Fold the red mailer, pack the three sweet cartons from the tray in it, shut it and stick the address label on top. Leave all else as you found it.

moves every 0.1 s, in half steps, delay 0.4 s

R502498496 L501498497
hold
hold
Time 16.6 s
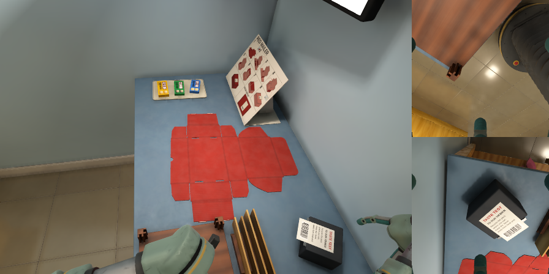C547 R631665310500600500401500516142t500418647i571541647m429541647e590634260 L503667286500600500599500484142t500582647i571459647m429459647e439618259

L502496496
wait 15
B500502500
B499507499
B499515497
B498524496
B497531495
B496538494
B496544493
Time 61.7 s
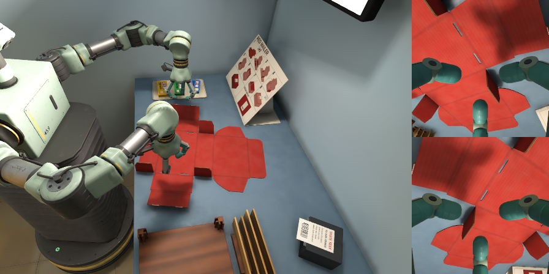C547 R483678386502599513505487599044t500470632i526515632m474515633e437626324 L487678473501599486506514599045t500530632i526485632m474485632e433633525

R500518577492456495500 L500584570
R500532566493456497500 L499588540
R500544558493456497500t500498500 L497594518
R501552556493456500500 L498600504
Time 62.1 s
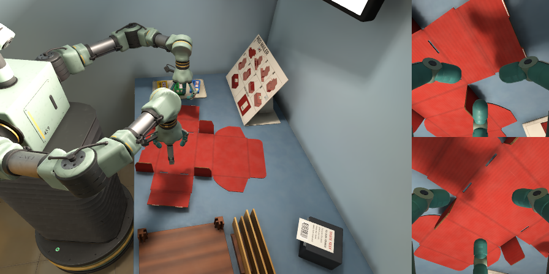C547 R483677400502600508483492598079t500453646i541524646m458524647e441623335 L488689488501599486506514599045t500530632i526485632m474485632e429639532

R501558556492458498500i501500500 L497596499
R500560554493458497500 L499568498
R499566548495456499500
R500572535497456499500
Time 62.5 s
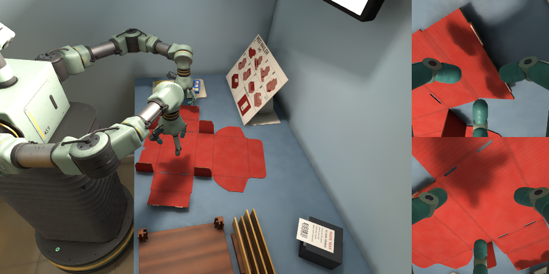C547 R484684413501600504455497589083t500451647i543525647m457525647e445625351 L489708496501599486506514599045t500530632i526485632m474485632e425649536

R500582523498456501500
R500590512499456503500 Li500500501
R498592508500458504500
R498578504499472503500
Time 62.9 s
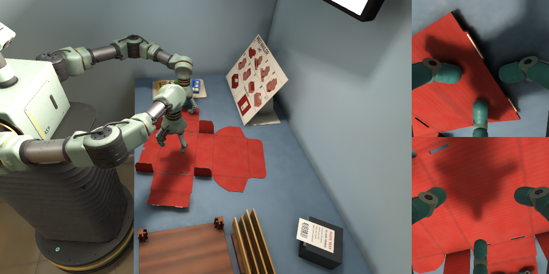C547 R485696422501600500433501575083t500450647i543525647m457525647e447631361 L489717496501599486506514599045t500530632i526485632m474485632e425654536

R498558501501486502500
R497542499
R498534497 L497498495
R497534495m498500500 L498498485i501500500
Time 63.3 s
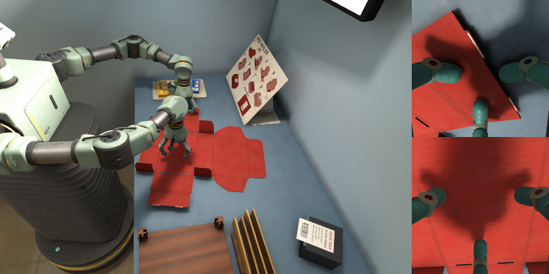C547 R485710423499600500419499558083t500450647i543525647m457525647e448638364 L489717496501599486506514599045t500530632i526485633m474485632e425654536

R497534495498500501500 L499500472
Rm498501501 L501500464
Rm497501501 L500498462t500501501i499501500m501500500
Ri500501502 L499492468t500496499i495503498m504502499
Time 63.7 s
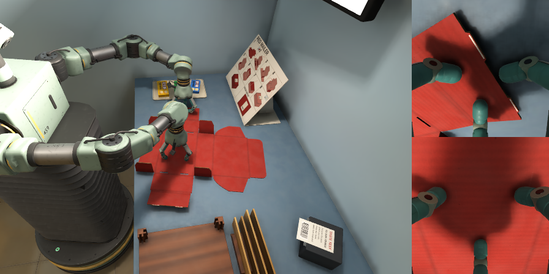C547 R485714424500600501416499555083t500450646i543525646m458525646e448643365 L488716495501599486506514599044t500530632i526485633m474485632e425654535

Rm497501502 L499482479t500493497i493504497m507504497
Rt500499501 L501464486t500493497i492504496m508505496
Rm496501502 L501450478t500501500i504497501m497499501
Ri500500502 L500444465i506496503
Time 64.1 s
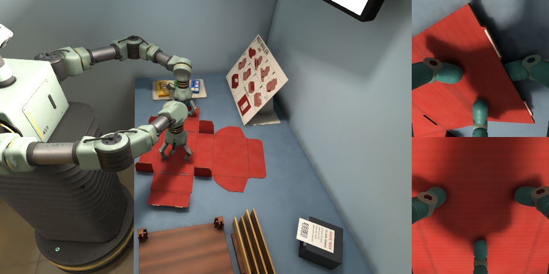C547 R485714424500600500416500555083t500450646i544525645m458525645e448643366 L488716489501599486506514599044t500532633i525486632m475485632e427654533

L498448454t500504502
Rm495501502 L497456445t500502501
Ri500500502 L498470443
L499494456
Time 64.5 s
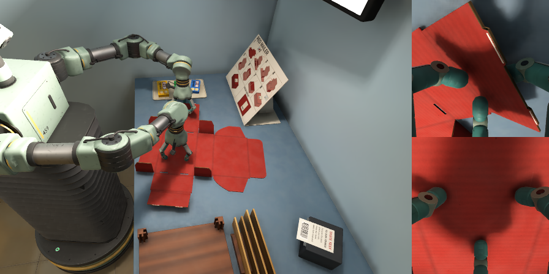C547 R485714424500600500416500555083t500450647i543525646m458525646e448643366 L488709486501599486506514599040t500530632i523487631m477487631e428651532

Rt500498500i500501502 L501524474
Rm494501502 L500556488t500497499
L500572493
L501546490t500496499
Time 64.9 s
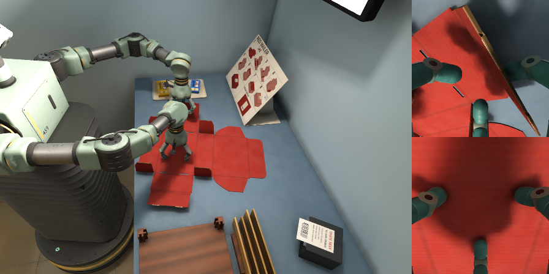C547 R485714424500600500416499555083t500450647i543525646m458525646e448643366 L487703478501599486506514599046t500533633i526485632m474485632e432648529

Rt500498501m493502502 L502506487
L500464481t500495499
Ri501501503 L499444472
Rm492502502 L499434461t500494499
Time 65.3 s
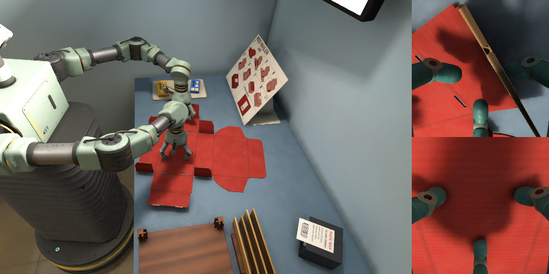C547 R485714424499600501416499555083t500450646i543525646m458524646e448643365 L487713477501599486506514599046t500533633i526485632m474485632e432654528

L499428449
Ri501502502m492503501 L498432438
Rm491503501 L498440431t500495498
L498452424t500496499
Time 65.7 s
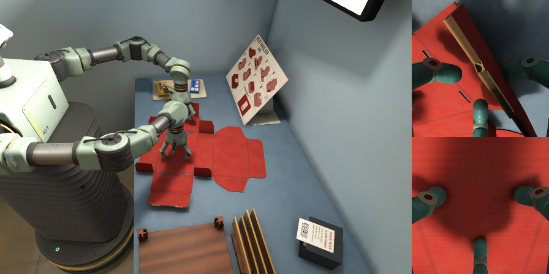C547 R485714424499600501416499555083t500450647i543525647m458524647e448643365 L487707474501599486506514599045t500532633i526485632m474485632e433652527

Rt500498500i502502501 L498462417t500498499
L497474410
Rm490504501 L497486418
Ri502502501m490504500 L500492462t500501500
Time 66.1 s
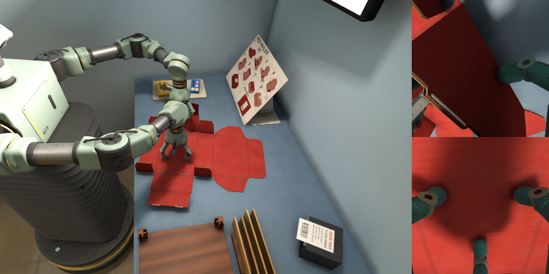C547 R485714424499600501416499555083t500450647i543525647m458524647e448643366 L486695462501599486506514599042t500528632i526485632m474485632e438645520

L503492517
L504490561t500501500
Ri503501501 L503490578t500501500
L503488590t500501500
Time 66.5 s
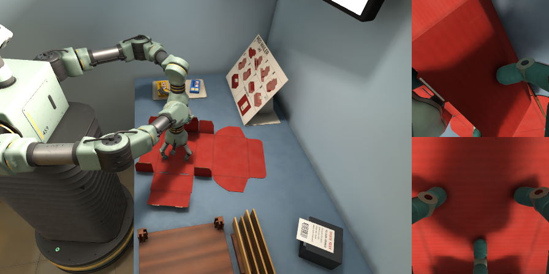C547 R485714424499600501416498555083t500450647i543525647m458525647e448643366 L486692449501599486506513599042t500528632i526485632m474485632e442643512

L505480597t500501500
Rm494502501 L504444584
L503412559
Rt500497501m496501502 L501418528
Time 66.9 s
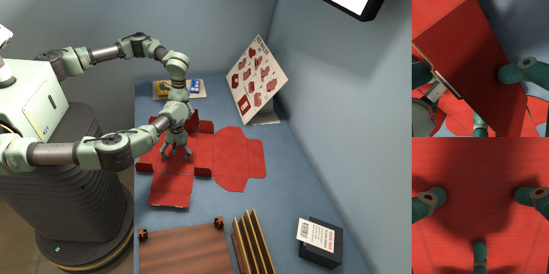C547 R485714424499600500416499555085t500450646i543525646m454526646e448643366 L486691459501599486506514599043t500529632i526485632m474485632e440642517

hold
Rm498500502 L501486502
Rm498500501
Ri503502502m499499501
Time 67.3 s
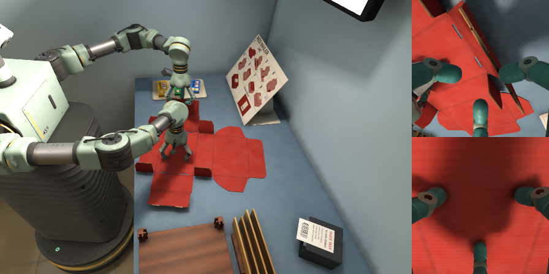C547 R485714424499600500416499555087t500450646i543525646m453527646e448643366 L487679473501599486506514599044t500530632i526485632m474485632e434634525

L501500497
Rm500499501
Rt500497500m501499501 L502502496
Ri503503502m501498501
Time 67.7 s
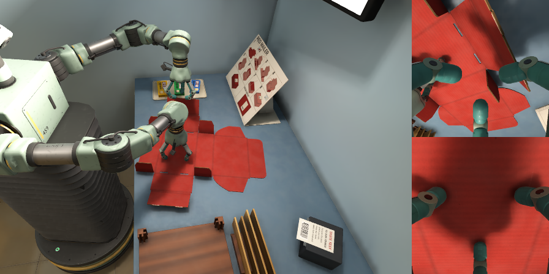C547 R485714424500600501416499555086t500450647i543525646m453527647e448643365 L487677473501599486506514599044t500530632i526485632m474485632e434633525

Rm502498501 L503502498
Rm503498501
hold
Rm504497501
hold
R498510492497506499500t500508498i493497498m508496500
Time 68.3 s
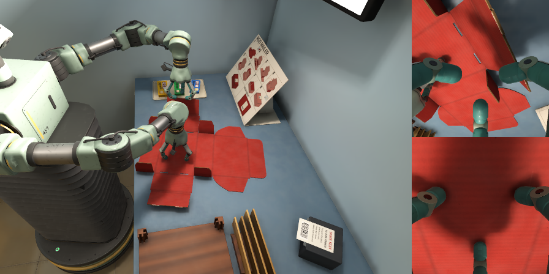C547 R485714424499600501416499555087t500450646i544525646m453526647e448643366 L487678473501599486506514599044t500530632i526485632m474485632e434633525

R499468491499518498500t500512494i489495493m511494497
R501434486499530498500t500512493 L499496482502508499500t500504504i507496507m493496507
R500406477501538497500t500510491i489494488m510494493 L494492452505522497500t500511512i511494513m489493513
R495408468502542499500i496497494m512493488 L489488425509534495500t500519513i513493511m487492511
R493426458504544500500i496497494 L488492411509540495500i512493508m488493508
R495442454505546501500i497498497m503498494 L491500412509542495500t500509504i507496503m493496503
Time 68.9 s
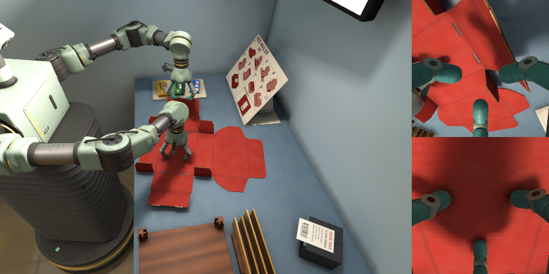C547 R486711423499600500421499562066t500460641i534520641m462522645e448641364 L488678473501599486506514599046t500531633i527484634m473485634e434633524

R496450451505546501500m501499498 L494514417510544497500t500503501
R496454444505546501500t500501499 L496528425510544497500
R493460434505546501500t500502497 L496538432508544498500t500501500
R492470414505546501500t500503497 L495548438505544497500
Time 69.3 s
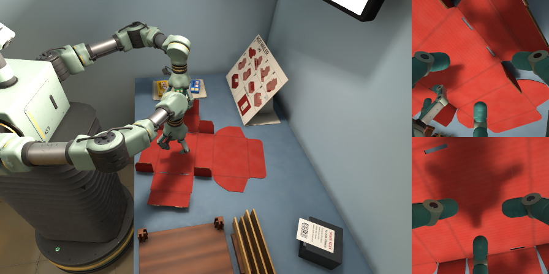C547 R485698418500600502436498577049t500466635i529516634m473515634e447634359 L487677462501599490525509596079t500548646i541477646m459476646e437631519

R489482394507544503500t500504500i495497498m506497498 L496554439506544499500
R488490376507544503500t500510498i486492493m515492492 L497560441508544498500
R487496367508544505500t500501500i498499500m502499499 L497562445508544498500
R488504365507542503500i504503502m495503502 L498568454505544497500
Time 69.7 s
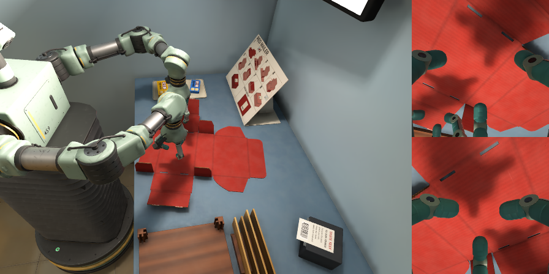C547 R485691409500600505460495591046t500467633i526515632m473515633e445630348 L486682449501600495549504587083t500550647i543475647m457475646e443631509

R489514371507536503500i508505504 L496578467503542501500
R492528383505528501500 L497588480501542502500
R494542398504524500500 L497594488500544504500
R495560423502516499500 L500586496499536503500
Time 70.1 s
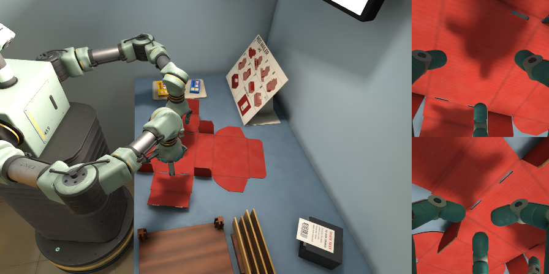C547 R483690385501599510489490599035t500472632i521512631m479512631e438631324 L486694438501600499573500569084t500550647i543475647m457475646e447636499

R495578454502510499500 L499568498
R496592479 L498548501
R497600495 L497540502500502500500
R500584507 L497534502
